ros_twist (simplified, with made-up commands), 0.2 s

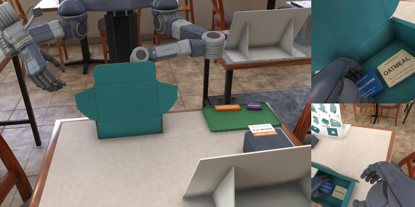R 573 -195 1009, -36 57 -74, 91 6 -41, 54, tips 15 12 124, 21 81 125, 4 81 125, -12 82 122, -27 84 109. L 506 51 776, 0 0 -100, -100 -2 0, 55, tips 15 -9 124, 21 -80 125, 4 -79 125, -13 -79 122, -28 -90 109. Base. Camera 1527 30 1428, -86 7 -50, 10 99 -4

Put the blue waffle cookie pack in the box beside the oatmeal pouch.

right_twist: {linear: {x: 0.000, y: 0.000, z: 0.000}, angular: {x: 0.00, y: 0.00, z: 0.00}}
right_gripper: {position: 0.053}
right_thumb: {thumb_x: 0.000, thumb_y: 0.000, thumb_z: 0.000}
right_index: {index_x: 0.000, index_y: 0.000, index_z: 0.000}
right_middle: {middle_x: 0.000, middle_y: 0.000, middle_z: 0.000}
right_ring: {ring_x: 0.000, ring_y: 0.000, ring_z: 0.000}
right_little: {little_x: 0.000, little_y: 0.000, little_z: 0.000}
left_twist: {linear: {x: 0.000, y: 0.000, z: 0.000}, angular: {x: 0.00, y: 0.00, z: 0.00}}
left_gripper: {position: 0.059}
left_thumb: {thumb_x: 0.000, thumb_y: 0.020, thumb_z: 0.000}
left_index: {index_x: 0.000, index_y: -0.017, index_z: -0.001}
left_middle: {middle_x: 0.000, middle_y: -0.016, middle_z: 0.000}
left_ring: {ring_x: 0.000, ring_y: -0.018, ring_z: 0.000}
left_little: {little_x: 0.001, little_y: -0.018, little_z: -0.008}
cmd_vel: {linear: {x: 0.000, y: 0.000}, angular: {z: 0.00}}
